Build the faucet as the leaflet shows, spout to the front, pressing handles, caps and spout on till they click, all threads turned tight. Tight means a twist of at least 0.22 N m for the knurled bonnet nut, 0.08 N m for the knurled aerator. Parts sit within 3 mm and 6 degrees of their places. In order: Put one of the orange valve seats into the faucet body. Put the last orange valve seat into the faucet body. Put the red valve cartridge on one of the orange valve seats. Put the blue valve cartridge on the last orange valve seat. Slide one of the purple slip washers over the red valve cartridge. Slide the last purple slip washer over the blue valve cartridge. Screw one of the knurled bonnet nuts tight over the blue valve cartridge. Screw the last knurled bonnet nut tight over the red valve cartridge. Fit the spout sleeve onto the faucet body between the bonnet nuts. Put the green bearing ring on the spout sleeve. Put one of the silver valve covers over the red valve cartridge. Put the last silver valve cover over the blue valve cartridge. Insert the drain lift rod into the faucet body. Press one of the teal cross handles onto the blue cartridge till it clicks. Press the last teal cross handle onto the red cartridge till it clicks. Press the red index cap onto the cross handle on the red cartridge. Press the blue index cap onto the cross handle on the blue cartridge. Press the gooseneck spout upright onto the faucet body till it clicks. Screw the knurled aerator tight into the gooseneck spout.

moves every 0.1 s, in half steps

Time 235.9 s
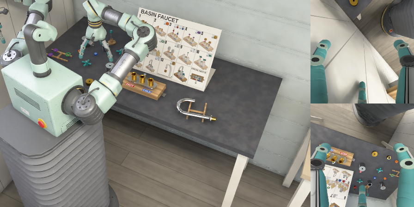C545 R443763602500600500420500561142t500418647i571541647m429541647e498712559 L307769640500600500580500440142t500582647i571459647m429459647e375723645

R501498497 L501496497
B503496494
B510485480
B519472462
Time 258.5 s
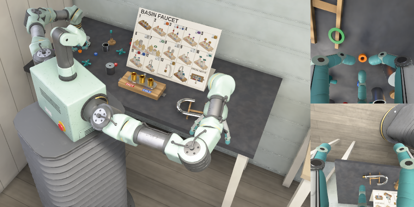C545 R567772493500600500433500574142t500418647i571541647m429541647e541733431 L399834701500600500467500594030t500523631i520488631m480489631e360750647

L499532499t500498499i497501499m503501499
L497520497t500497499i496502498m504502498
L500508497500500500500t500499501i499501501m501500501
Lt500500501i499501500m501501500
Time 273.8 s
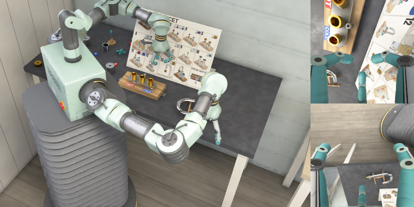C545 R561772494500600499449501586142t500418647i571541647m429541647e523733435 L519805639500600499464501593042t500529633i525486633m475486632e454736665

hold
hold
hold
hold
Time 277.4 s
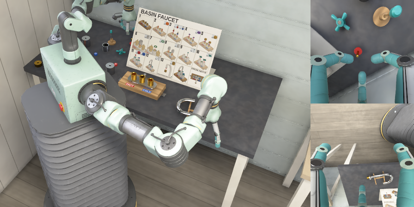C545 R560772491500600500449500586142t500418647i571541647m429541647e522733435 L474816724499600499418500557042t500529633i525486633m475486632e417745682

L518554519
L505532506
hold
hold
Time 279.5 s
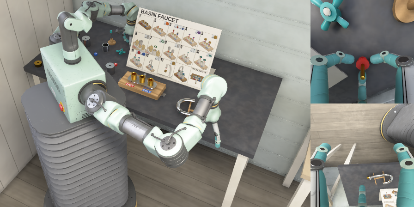C545 R560772491500600500449500586142t500418647i571541647m429541647e522733435 L477837720500600500417500556038t500527633i524487633m477487632e422757681

hold
hold
Lt500496500i496502500m503502500
Lt500490500m504502500
Li495502500m504502500
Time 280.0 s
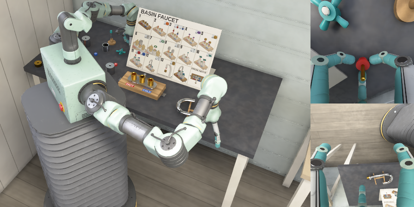C545 R560772491500600500449500586142t500418647i571541647m429541647e522733435 L477837720500600500417500556032t500523633i521488633m479488632e422757681

Lt500497500i495502500m504502500
Lt500498500i496503500m504502500
Lt500502499i499501499m501501499
Lt500499498i497502497m503502497
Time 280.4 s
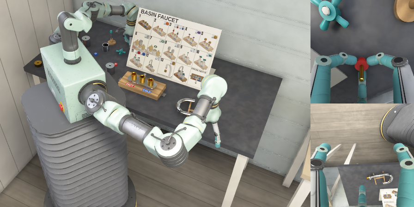C545 R560772491500600500449500586142t500418647i571541647m429541647e522733435 L477837720500600500417500556026t500520633i519490633m481489633e422757680

Lt500497497i494503496m506503496
Li493503496m506503496
Li494503497m506503497
hold
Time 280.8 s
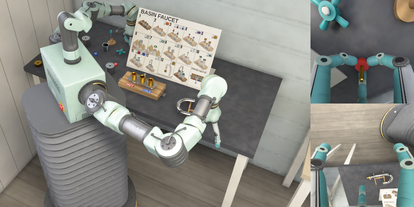C545 R560772491500600500449500586142t500418647i571541647m429541647e522733435 L477837720500600500417500556024t500519631i518490632m482490631e422757680

hold
L497468498
L495438496501502498500
L479404489501512498500
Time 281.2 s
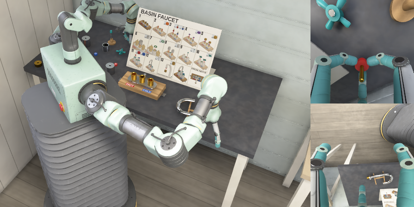C545 R560772491500600500449500586142t500418647i571541647m429541647e522733435 L477831720500600500418500557024t500519631i518490632m482490631e421755681

L453390479500524500500
L415402460500540500500
L383428446500550500500
L361456434499558502500
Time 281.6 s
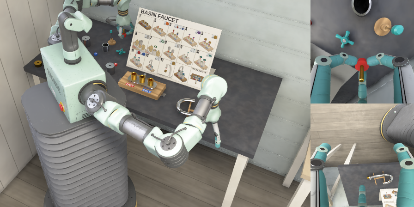C545 R560772491500600500449500586142t500418647i571541647m429541647e522733435 L462816714501600501433500574024t500519631i518490632m482490631e403745683

L360472423499562502500
L384478401499562502500
L420482378499562502500
L479482363499562502500
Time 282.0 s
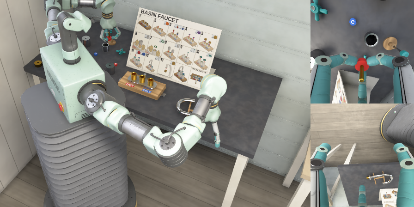C545 R560772491500600500449500586142t500418647i571541647m429541647e522733435 L444812697500600501464499593024t500519631i518490632m482490631e377745680

L531484358499564502500e515490504
L570486357499564502500e563478516
L585490359500562500500e595472520
L589490361498562499500e612474518
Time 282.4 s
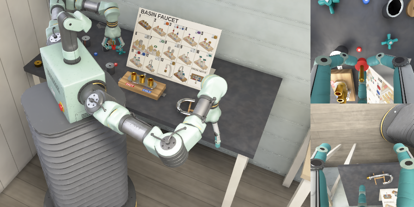C545 R560772491500600500449500586142t500418647i571541647m429541647e522733435 L455811673500600501501499600024t500519631i518490632m482490631e384743681

L587490360498562499500e630474511
L587488360497562500500
L589488361500562500500
L589488361498562499500
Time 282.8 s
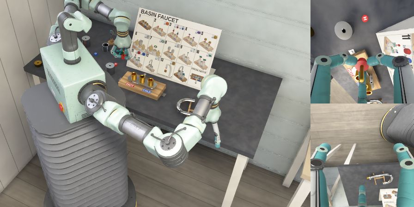C545 R560772491500600500449500586142t500418647i571541647m429541647e522733435 L471809649500600501537499593024t500519631i518490632m482490631e407738683

L585494366498560499500i495504497m505503498
L570504390498548499500
L549512419498534499500
L527512455
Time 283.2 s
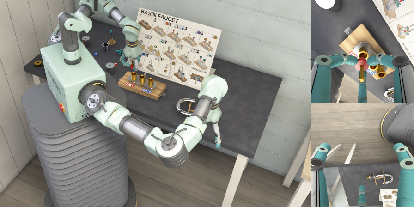C545 R561773491500600500449500586142t500418647i571541647m429541647e522733435 L483810631500600500561500579024t500519632i518491632m482490632e430737678

hold
hold
L497498500
L497498500500500500500
